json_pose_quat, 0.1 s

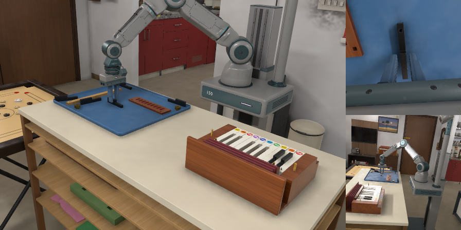R 534 -337 31, -1 1 -100, 100 -3 -1, 21. Base. Camera 1388 765 551, -69 -60 -39, -67 74 4
{"arm": {"position": [0.534, -0.337, 0.031], "rotation": [0.005, -0.717, -0.697, 0.001], "gripper": 0.021}, "base": [0.000, 0.000, 0.000]}

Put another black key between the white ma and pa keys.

{"arm": {"gripper": 0.000}}
